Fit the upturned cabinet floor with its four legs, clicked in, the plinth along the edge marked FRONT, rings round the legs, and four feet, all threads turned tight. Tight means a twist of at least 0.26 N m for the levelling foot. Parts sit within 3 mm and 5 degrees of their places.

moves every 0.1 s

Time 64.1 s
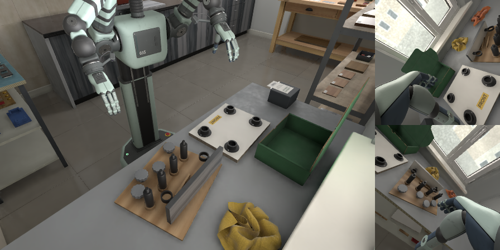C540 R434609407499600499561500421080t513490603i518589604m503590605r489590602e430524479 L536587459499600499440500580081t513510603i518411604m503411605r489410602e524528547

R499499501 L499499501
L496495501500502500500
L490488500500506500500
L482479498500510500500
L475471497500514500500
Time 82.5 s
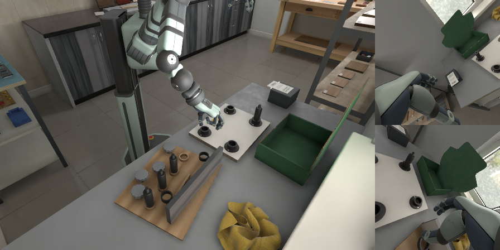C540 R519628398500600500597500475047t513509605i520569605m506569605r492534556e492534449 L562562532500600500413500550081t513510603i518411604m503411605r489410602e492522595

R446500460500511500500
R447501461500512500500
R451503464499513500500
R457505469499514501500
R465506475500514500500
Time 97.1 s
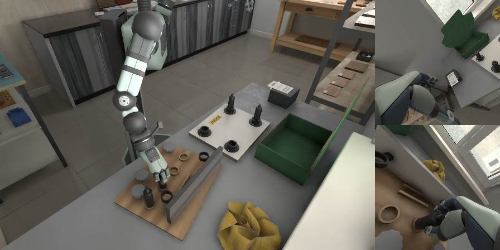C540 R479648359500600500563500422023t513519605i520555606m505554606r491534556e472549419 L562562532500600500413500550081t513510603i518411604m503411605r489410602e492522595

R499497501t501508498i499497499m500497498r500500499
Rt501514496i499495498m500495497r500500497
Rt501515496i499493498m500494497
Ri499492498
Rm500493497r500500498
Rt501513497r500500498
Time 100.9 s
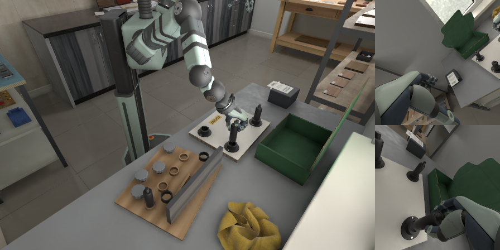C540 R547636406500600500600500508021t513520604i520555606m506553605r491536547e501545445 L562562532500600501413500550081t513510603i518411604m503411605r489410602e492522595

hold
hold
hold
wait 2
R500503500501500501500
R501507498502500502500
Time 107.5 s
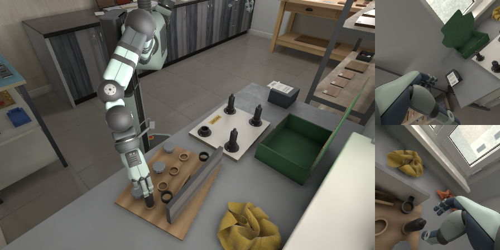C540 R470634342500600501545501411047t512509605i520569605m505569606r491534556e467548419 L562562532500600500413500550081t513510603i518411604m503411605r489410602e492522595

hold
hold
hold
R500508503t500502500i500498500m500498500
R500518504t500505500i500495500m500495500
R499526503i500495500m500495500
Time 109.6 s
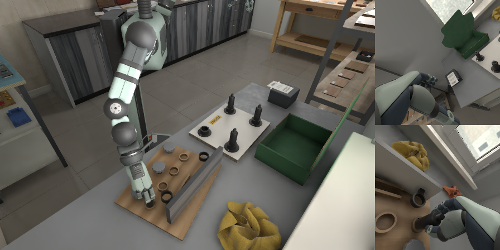C540 R470648343499600500545501411021t513521604i520556606m505554605r491534552e467555415 L562562532500600501413500550081t513510603i518411604m503411605r489410602e492522595

R500482502499498499500i499493498r500500498
R500479504499493499500
R501480506500488500500t500513497r500501498
R505481511500484500500
R509481517500481500500
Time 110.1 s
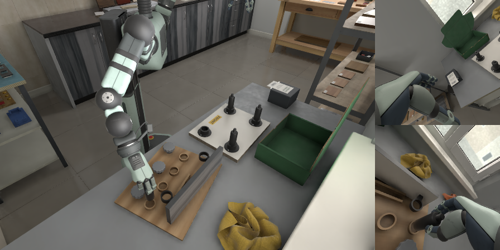C540 R472638345500600500559500419021t512521604i520556605m505554605r491534549e466550417 L562562532500600500413500550081t513510603i518411604m503411605r489410602e492522595

R514482525500481500500t501513497r500501498
R517484533500481500500
R521487540500481500500
R524490545500481500500
R526493547501482500500
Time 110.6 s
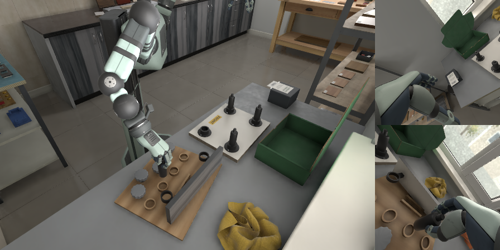C540 R482631363500600499584500445021t512521604i520556605m505554605r491535547e471542424 L562562532500600501413500550081t513510603i518411604m503411605r489410602e492522595

R526495548501484500500
R526498548500484500500
R526499548500483500500
R526499548501483500500
R526499549501483500500
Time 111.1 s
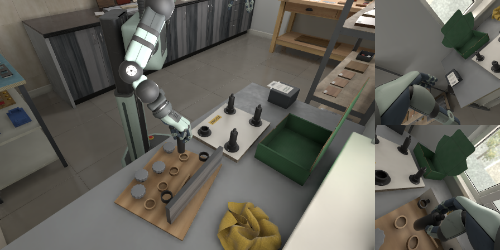C540 R497630388500600500596500473021t512521604i520556605m505554605r491535547e481536435 L562562532500600501413500550081t513510603i518411604m503411605r489410602e492522595

R526499549500485500500
R526500549500486500500e521496525
R526501549501485500500e521498525
R525502548501484500500e519499524
R524503545501483499500
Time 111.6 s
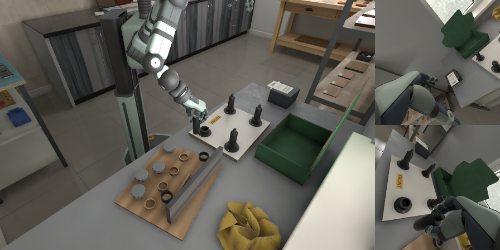C540 R512631414500600500600500502021t512521604i520556605m505554605r491535547e491534449 L562562532500600501413500550081t513510603i518411604m503411605r489410602e492522595

R521504540500482499500
R515505530500482500500
R510506522500484500500
R506505513500487500500
R503504506500489500500
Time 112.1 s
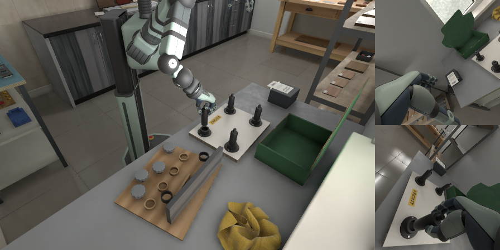C540 R520634428500600500595500532021t512521604i520556605m505554605r491535547e497535453 L562562532500600501413500550081t513510603i518411604m503411605r489410602e492522595

R500505503501493500500
R499505501501497499500
R499503501500499499500
hold
hold
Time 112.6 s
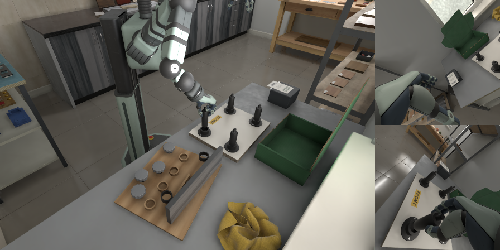C540 R520636429500600500592500538021t512521604i520556605m505554605r491535547e497537451 L562562532500600501413500550081t513510603i518411604m503411605r489410602e492522595

hold
hold
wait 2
R501503499501500502500
R502507498501500504500
R501507499501500503500t502513497r500501500
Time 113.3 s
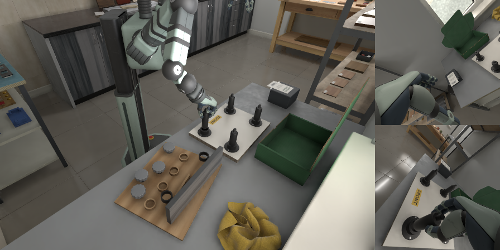C540 R521638428497600501592502538021t512521604i520556605m505554605r491535547e498539450 L562562532500600500413500550081t513510603i518411604m503411605r489410602e492522595

R500505500
R499505501
R498505502
R498505501
R499505501
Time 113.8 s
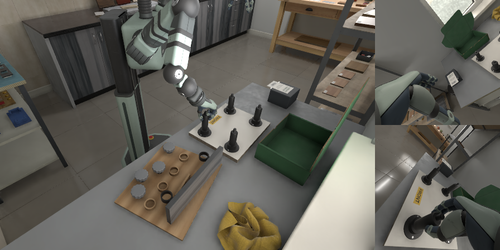C540 R521641428497600502592502538021t513521604i520556605m505553605r491536547e500541449 L561562532500600501413500550081t513510603i518411604m503411605r489410602e492522595

hold
hold
hold
R499504501t502516496i499492498m500493497
R499509501t502521494i499490497m500490496
R499511501
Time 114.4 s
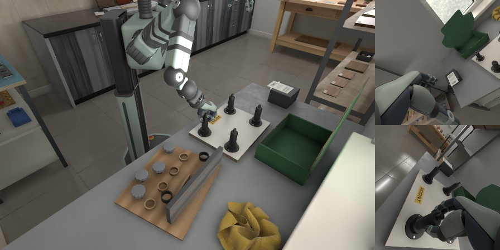C540 R521644428497600502592502538020t513521604i520556605m505553605r491536547e500543447 L561562532500600500413500550081t513510603i518411604m503411605r489410602e492522595

R499510501t502522493i499488496m499489496
R499511501
R499514501
R498515501i498490497m500490496
R498515500
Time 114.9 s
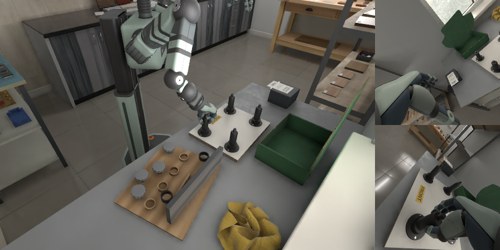C540 R521646428498600501592501538020t512520604i521554604m504551605r491536547e501545445 L561561533500600500413500550081t513510603i518411604m503411605r489410602e493522595

R498510500
R497504500
R498500500e503501503
R498498501
R498498501
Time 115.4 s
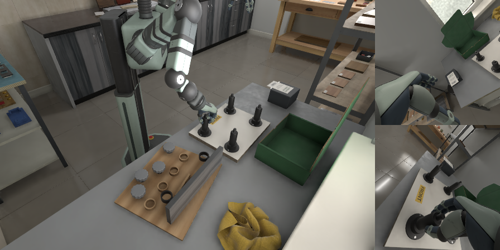C540 R521645428496600502592503538020t513520604i520554605m505552605r491536547e502544447 L562562532500600501413500550081t513510603i518411604m503411605r489410602e493522595

R498498501
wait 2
Rt501517496i498492498m500492497
R499500501t500506499i499497499m500497499
Rt500499500i501500500m500501500
R499499501i500501500
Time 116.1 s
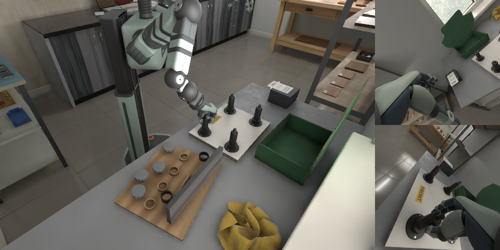C540 R521645428497600502592502538023t513519605i521556605m505553606r491536547e502544447 L562562532500600500413500550081t513510603i518411604m503411605r489410602e492522595

R499498501i500501500m500501500
R499495501t500499500i500501500m500501500
R499488501t500497500i500503500m500503500
R499481502t500494500i500506500m500509500r500499502
R499477502t500492500i500509500m500512500r500499504
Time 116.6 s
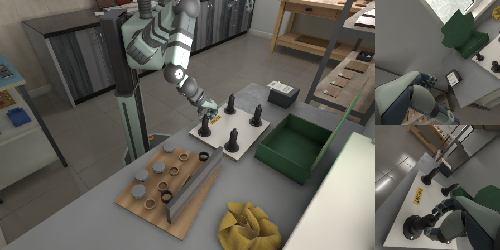C540 R521640428497600502592502538033t513515605i521561605m505560606r491536548e500541449 L562562532500600501413500550081t513510603i518411604m503411605r489410602e492522595

R498476501t500491500i499511500m500513500r500499504
R499480501t500491500i499511500m500511499r500499505
R499487501t500491500i499510500m500510499r500499504
R500494501t500495500i500506500r500499504
hold
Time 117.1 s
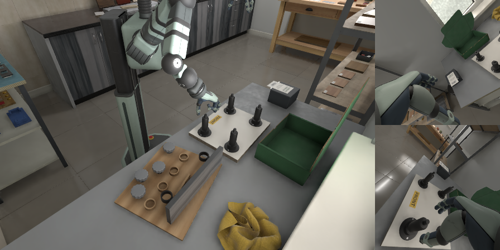C540 R521633428497600502592502538058t512504605i520575605m505575605r491534554e497536453 L562562532500600500413500550081t513510603i518411604m503411605r489410602e492522595

hold
hold
R498499501
Rt500498500i500502500r500500501
Rt500494500i499507500m500504501r500499511
Rt500490500i498511500m499509501r499507531
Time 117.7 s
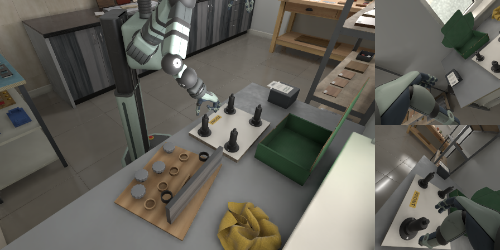C540 R521632428497600502592502538067t512499605i519580606m505578606r491532562e497536453 L562562532500600501413500550081t513510603i518411604m503411605r489410602e492522595

Rt500489499i498510499m498512500r498537545
Ri499506499m498510500r498551535
Rm499506499r499544515
Rr500523501
Rr500512498
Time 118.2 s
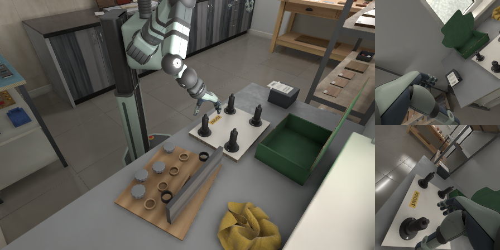C540 R521633428497600502592502538080t512490603i518589604m503590605r489585604e497536453 L562562532500600501413500550081t513510603i518411604m503411605r489410602e492522595

R499498501t500505501i500498500m500498500r500503498
R499490499500504500500t500509501i500495501m500495500r500496499
R498482494499509500500t500511501i500492501m500491500r500491499
R496480482499513500500t500511500i500491500m500490500r500490500
R494482469499516500500t500511500i500490500m500489500r500490500
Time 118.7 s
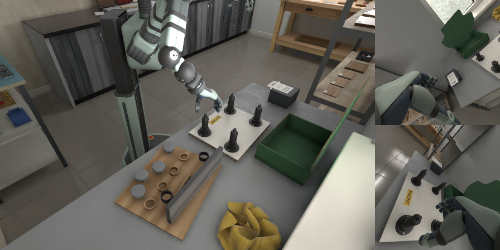C540 R520626422497600502597503524063t512503605i518578605m503580605r489578602e494532455 L562562532500600500413500550081t513510603i518411604m503411605r489410602e492522595

R492488456499518500500t500511500i500490500m500489500r500489500
R491496449499518499500t500506500i500490500m500489500r500489500
R491499445499517499500t500506500i500495500m500493500r500495500
R491500445499516500500i500495500m500495500r500496500e492512472
R490500447499515500500t500501500i500499500m500500501e492514472
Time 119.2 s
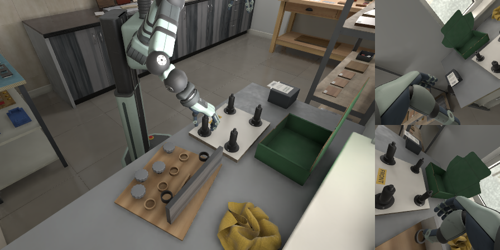C540 R515624394497600501600503493041t512513605i518567605m503567605r489566602e488535443 L562562532500600501413500550081t513510603i518411604m503411605r489410602e492522595

R490501447499514499500t501507499i500494500m500498500
R490502447499514499500t500501500i500498500m500497500
R491504448499516499500t500506499i500496499
R491507451499518499500t500497500i499500500
R492510458499518500500i500501500
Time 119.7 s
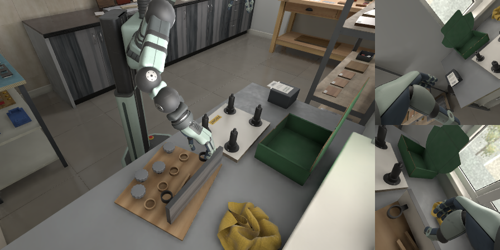C540 R511627366499600502593501464035t513516604i517564605m503564605r489565602e481543428 L561562532500600501413500550081t513510603i518411604m503411605r489410602e492522595

R494512468498518500500
R496512479498516499500
R497511488499514499500
R498509495499511500500
R499509499499507500500
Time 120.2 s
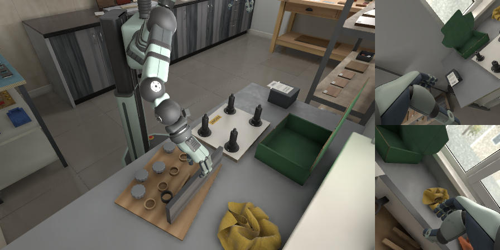C540 R509633357500600500582500442038t513514604i518565605m503564605r489565602e482548425 L562562532500600500413500550081t513510603i518411604m503411605r489410602e492522595

R499508501
R498504501500501500500
hold
hold
hold
R500504502t500501500i500499500m500498500r500498500
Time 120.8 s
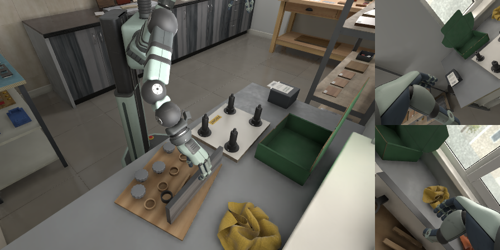C540 R509636357500600500580500440038t513514604i518565605m503564605r489565602e482548425 L562562532500600501413500550081t513510603i518411604m503411605r489410602e492522595

R500510502t500505500i500495500m500495500r500495500
R499515502m500495500r500495500
R499516502t500504500i500495500m500495500r500495500
R499517502t500504500i500495500m500495500r500495500
R498515502i500495500m500495500r500495500
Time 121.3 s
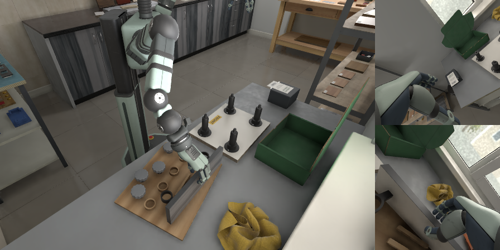C540 R509644358499600500580501440026t513519604i518559605m503558605r489558602e483553422 L562562532500600501413500550081t513510603i518411604m503411605r489410602e492522595

R499511502t500503500i500495500m500495500r500495500
R499507502t500504500i500495500m500495500r500495500
R499503501i500495500m500495500r500495500
Rt500504500i500495500m500500499r500495500
R499498501t500504500i500495500m500502500r500495500
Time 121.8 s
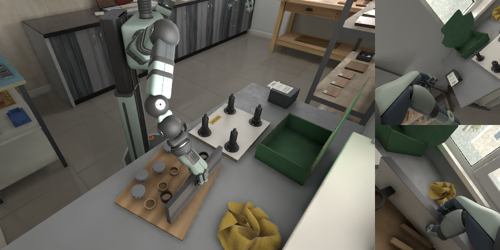C540 R509648358500600500580500440015t513524604i518551605m503551605r489551602e484555421 L562562532500600501413500550081t513510603i518411604m503411605r489410602e492522595

Rt499500500i500495500m500502500r500494500
Rt500503499i500498499m500498500r500498499
Rt500508497i499497498m500496499r501497499
Rt501514496i499496498m500496499
Rt501512497m500497499
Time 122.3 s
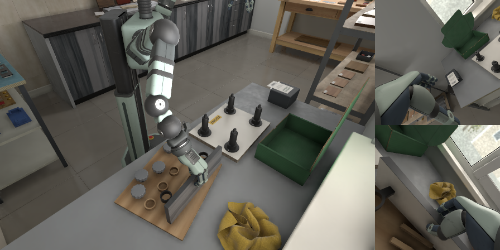C540 R509647358500600500580500440013t513525604i517549605m503550605r490549603e484555421 L562562532500600501413500550081t513510603i518411604m503411605r489410602e492522595

R499496501
R499487502i500494498
R499477502500498499500
R500472502500491500500
R500471503500483500500
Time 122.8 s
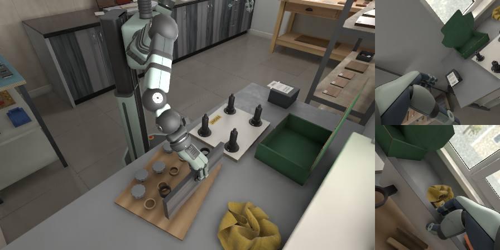C540 R509640358500600500583500445012t514525604i517550605m503550605r490548603e482551422 L562562532500600501413500550081t513510603i518411604m503411605r489410602e492522595

R500471505500478500500
R500472508500475500500
R501473511500474500500
R501474514500474499500
R502476518500474499500
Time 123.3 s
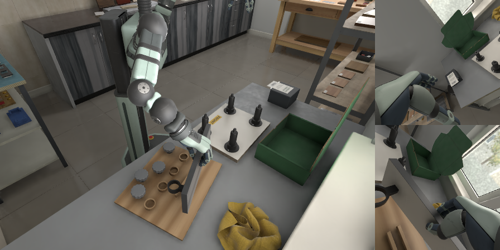C540 R510627362500600500599500487012t514525604i517550605m503550605r490548603e474550419 L562562532500600501413500550081t513510603i518411604m503411605r489410602e492522595

R503479520500475500500t498510497r500498499
R504481523500475500500e489502495
R504483525500474500500e487500496
R504484528500474500500e488497498
R504486531500475500500e491494501
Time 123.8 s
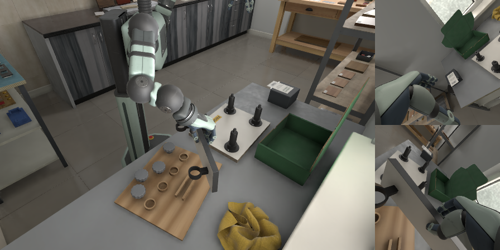C540 R512618372500600500596501530012t513525604i517550605m503550605r490548602e468550418 L562562532500600501413500550081t513510603i518411604m503411605r489410602e492522595

R505488535500475500500e495493503
R506490539500474500500e501492505
R507492541500474500500e505491507
R507494542501475500500e507490509
R507496543501475500500e509490511
